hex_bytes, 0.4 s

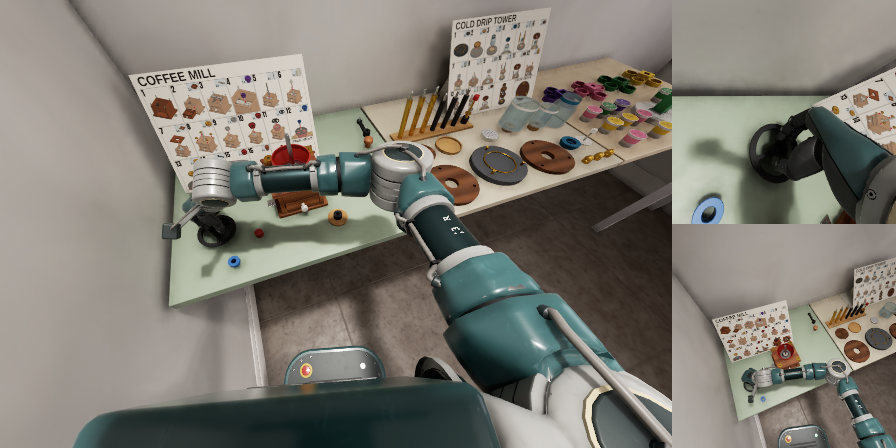R -312 489 306, 0 100 0, -90 0 44, 22, tips 15 28 124, 24 66 125, 6 65 125, -10 41 58, -21 39 53. Base. Camera 521, 0 84 54, 100 0 0

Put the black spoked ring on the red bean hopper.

6567294067F5810A12EC680080080080080080080080080080280C7EF800800800800800800
